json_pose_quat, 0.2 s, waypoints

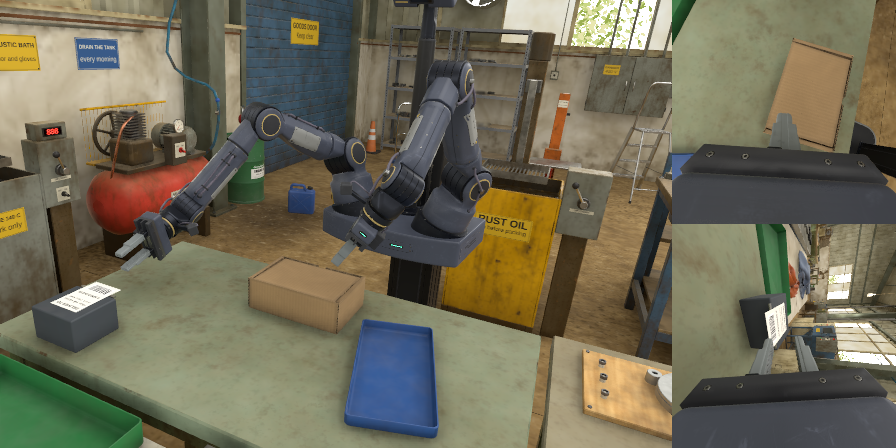R 777 -353 122, 95 12 -29, 29 3 96, 31. L 551 84 168, 18 -53 -83, -95 -32 0, 0. Base. Camera 1407 586 612, -81 -48 -34, -53 85 6
{"right": {"position": [0.777, -0.353, 0.122], "rotation": [0.394, 0.532, 0.601, 0.447], "gripper": 0.031}, "left": {"position": [0.551, 0.084, 0.168], "rotation": [0.169, 0.778, -0.556, 0.238], "gripper": 0.000}, "base": [0.000, 0.000, 0.000]}

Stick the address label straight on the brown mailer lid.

{"right": {"position": [0.789, -0.351, 0.105], "rotation": [0.408, 0.521, 0.590, 0.463]}}
